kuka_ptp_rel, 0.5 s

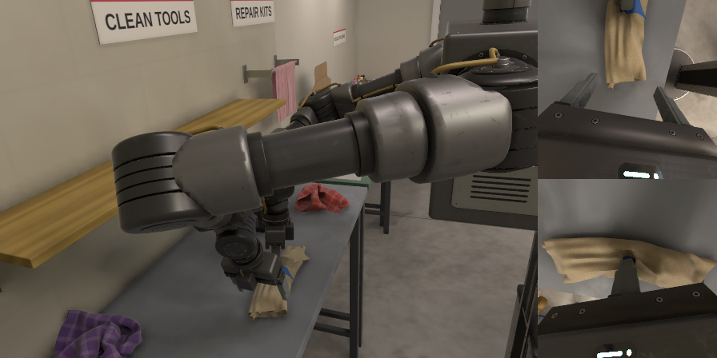R joints 71 7 -99 82 -70 -16 -38, 483 -21 42, 1 11 -99, 35 -93 -10, 0. L joints 86 31 -122 109 -35 -6 -109, 452 126 85, 0 -41 -91, -100 -1 0, 93. Torso joints 885. Base. Camera 128 759 637, 38 -84 -38, -92 -38 -8

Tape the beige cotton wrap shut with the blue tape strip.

R: PTP_REL {A1 -0.56, A2 -0.13, A3 -0.32, A4 -0.75, A5 0.65, A6 -0.25, A7 -0.69}
